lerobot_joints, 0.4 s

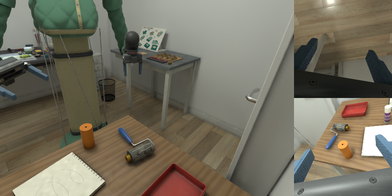R joints -3 28 -6 125 -120 54 -21, 656 -192 246, 63 68 -38, 69 -71 -13, 110. L joints -27 20 0 143 19 -113 12, 330 302 111, 1 1 -100, 9 100 1, 87. Torso joints 871. Base. Camera 1246 -82 472, -77 42 -48, 46 89 3
{"right_j1.pos": -2.5, "right_j2.pos": 27.6, "right_j3.pos": -5.7, "right_j4.pos": 124.9, "right_j5.pos": -120.0, "right_j6.pos": 53.7, "right_j7.pos": -20.8, "right_grip.pos": 100, "left_j1.pos": -27.2, "left_j2.pos": 20.2, "left_j3.pos": 0.3, "left_j4.pos": 143.4, "left_j5.pos": 19.0, "left_j6.pos": -112.8, "left_j7.pos": 12.0, "left_grip.pos": 79, "t1.pos": 871.1, "forward.pos": 0.0, "left.pos": 0.0, "turn_left.pos": 0.0}

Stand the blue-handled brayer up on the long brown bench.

{"right_j1.pos": -0.8, "right_j2.pos": 26.9, "right_j3.pos": -7.5, "right_j4.pos": 124.1, "right_j5.pos": -122.1, "right_j6.pos": 55.0, "right_j7.pos": -19.9, "right_grip.pos": 64, "left_j1.pos": -14.8, "left_j2.pos": 30.9, "left_j3.pos": -16.3, "left_j4.pos": 138.3, "left_j5.pos": 18.6, "left_j6.pos": -104.1, "left_j7.pos": -9.7, "left_grip.pos": 45, "t1.pos": 871.0, "forward.pos": 0.0, "left.pos": 0.1, "turn_left.pos": 0.0}
